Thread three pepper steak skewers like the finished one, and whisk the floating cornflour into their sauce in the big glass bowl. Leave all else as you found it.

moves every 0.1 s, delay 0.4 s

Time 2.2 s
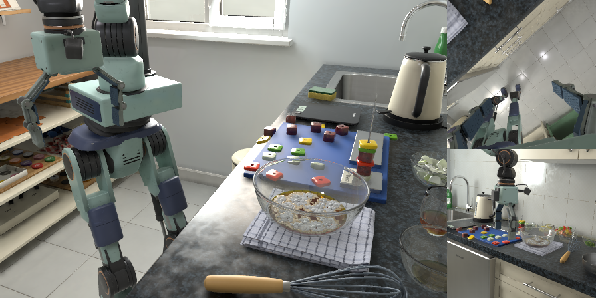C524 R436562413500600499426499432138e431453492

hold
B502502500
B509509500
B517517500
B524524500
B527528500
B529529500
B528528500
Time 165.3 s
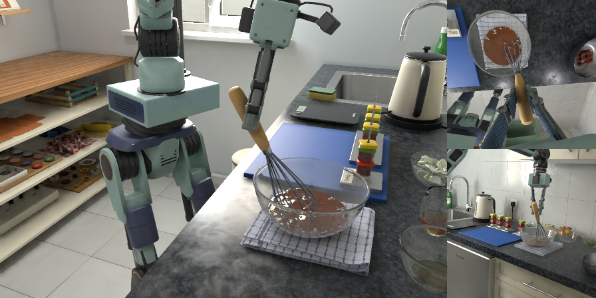C524 R516550401483598495484492402023e468468468

R460490480494501513500
R488499461488501505500
R520507461487501494500e504508491
R540510488495500487500e500507492
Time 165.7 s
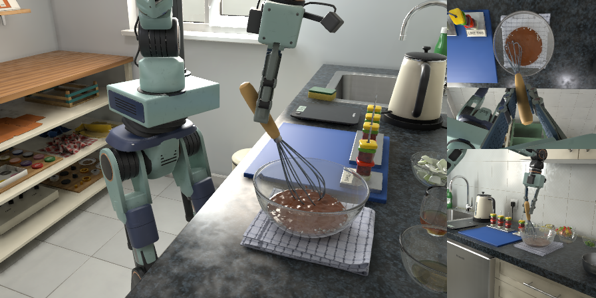C524 R517549415485598509486507401023e466468469

R541509520505498486500e497503496
R513500539512498495500
R479492539513499506500
R459489512505500513500
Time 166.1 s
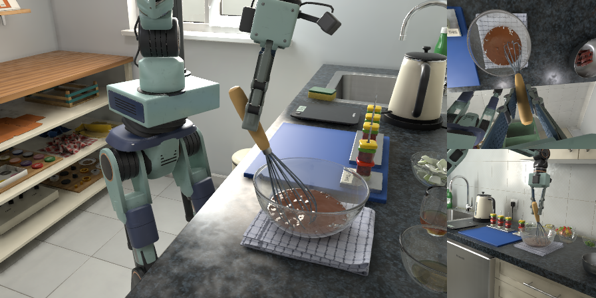C524 R516550401483598495484492402023e467469467

R459491480494500514500
R488499461488501505500
R520507461487501494500
R540510488495500488500e501507491
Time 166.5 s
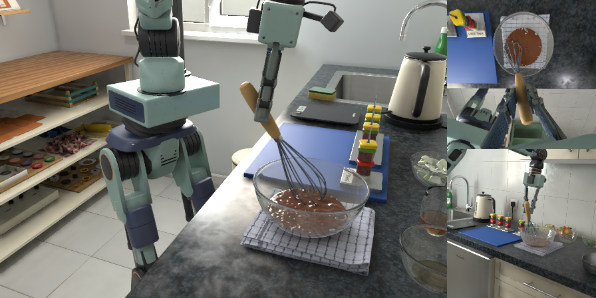C524 R517549415485598509486506401023e466468469

R541508520506499487500
R511500538512498495500
R479493539513498505500
R460489512504500512500
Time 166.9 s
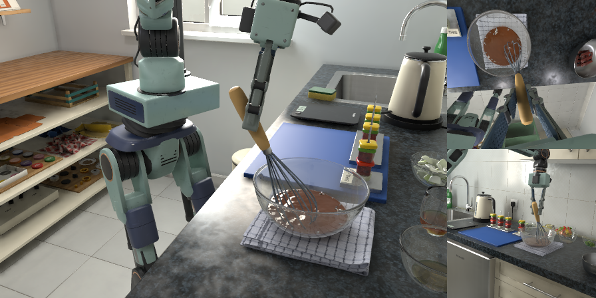C524 R516550401483598495484492402023e467469468

R459490481495501514500
R488499461489501505500
R521507460487501494500e505509491
R540510488495500488500e501508492
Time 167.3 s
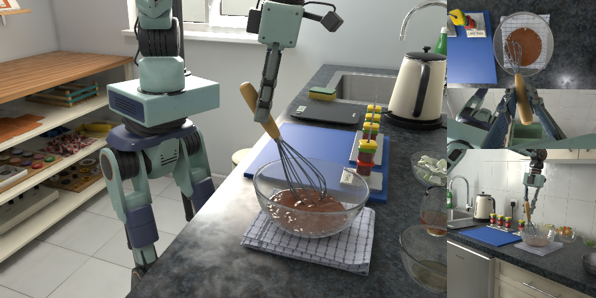C524 R517549415485598509486506401023e465468468

R541508520505498487500
R512501539512498495500
R479493539513499506500
R460489512505500512500
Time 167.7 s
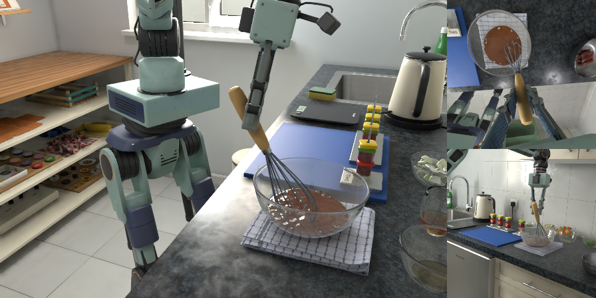C524 R516550401483598496484493402023e467469467

R459490481494500514500
R488499462488501505500
R520507460487501494500e504508491
R540510486495500487500e501508491
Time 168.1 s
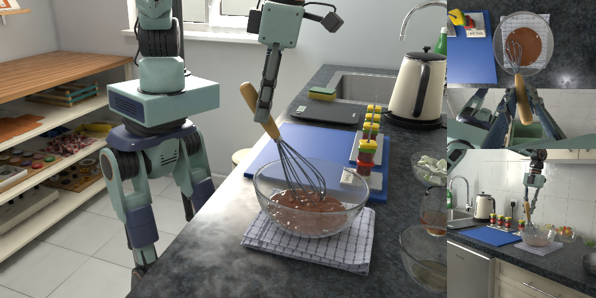C524 R517549415484598509486507401023e465468468

R541508519506498487500e498505495
R512500539512498496500
R479493539513499506500
R460489512504500512500
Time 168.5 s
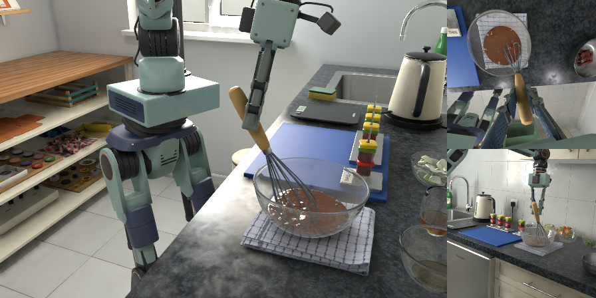C524 R516550401483598495484492402023e467469467

R460490480494501513500
R487498461488501505500
R520507460487500494500e504508491
R539511488495500488500e501508491
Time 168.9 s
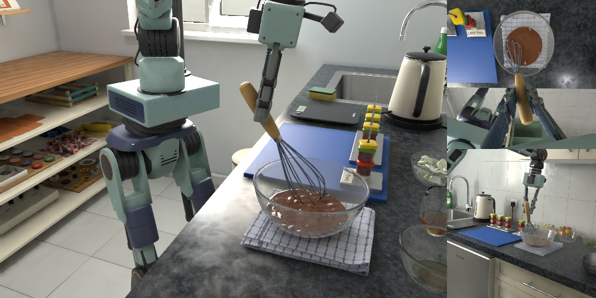C524 R519550414486599508486507401023e465468468

R541509519505499486500
R512500538512498495500
R479492540513498506500
R459489513505500513500
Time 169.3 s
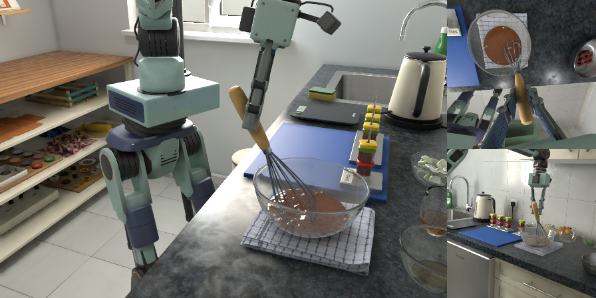C524 R516550401483598495484492402023e466469467

R460490480495501514500
R488499460488501505500
R520508460487501494500e503508492
R539510488495500488500e500507492
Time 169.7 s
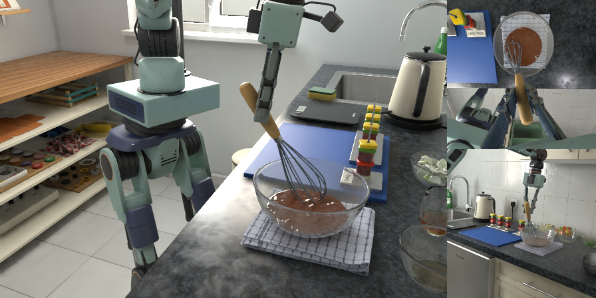C524 R517549415485598508486506401023e465468468

R541508518505499486500e497504496
R511500532510498495500e495498502
R480493531510499505500e494494506
R479493518506500506500e496496504
